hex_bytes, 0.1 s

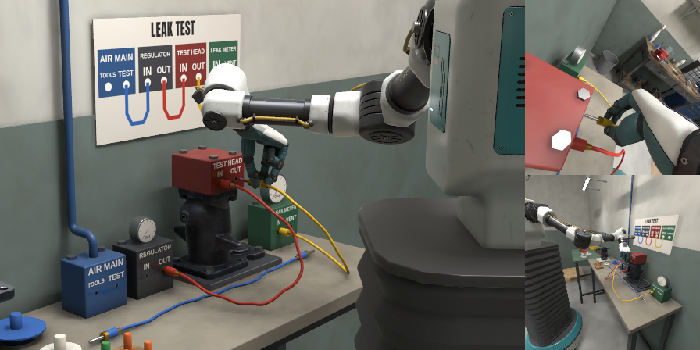R 3 396 1670, 0 100 0, 75 0 66, 7, tips 14 34 124, 25 56 126, 7 57 125, -10 43 56, -22 42 51. Base. Camera 1411, 0 22 97, 100 -1 0

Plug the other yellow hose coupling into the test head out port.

81D8047F87FF800835FFF800800800800800800800800800800800800800800800800800800
